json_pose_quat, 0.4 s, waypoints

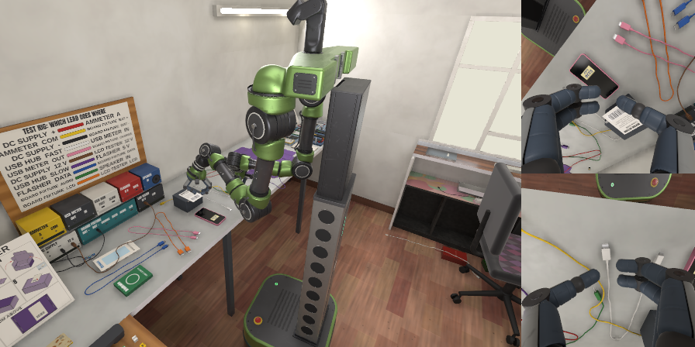R 415 -170 871, 0 0 -100, -5 100 0, 20, tips 0 -19 129, 12 18 130, -12 18 130. L 501 91 981, 0 0 -100, 84 54 0, 20, tips 0 19 130, 12 -18 130, -12 -18 130. Base. Camera -239 987 1757, 36 -78 -50, -90 -43 2
{"right": {"position": [0.415, -0.170, 0.871], "rotation": [0.000, 0.026, -1.000, 0.002], "gripper": 0.020, "thumb": [0.000, -0.019, 0.129], "index": [0.012, 0.018, 0.130], "middle": [-0.012, 0.018, 0.130]}, "left": {"position": [0.501, 0.091, 0.981], "rotation": [0.001, -0.480, -0.877, 0.001], "gripper": 0.020, "thumb": [0.000, 0.019, 0.130], "index": [0.012, -0.018, 0.130], "middle": [-0.012, -0.018, 0.130]}, "base": [0.000, 0.000, 0.000]}

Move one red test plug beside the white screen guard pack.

{"right": {"position": [0.416, -0.171, 0.871], "rotation": [-0.001, 0.024, -1.000, 0.003], "thumb": [0.000, -0.020, 0.129]}, "left": {"thumb": [0.000, 0.019, 0.129], "middle": [-0.012, -0.018, 0.131]}, "base": [0.022, -0.120, -0.031]}
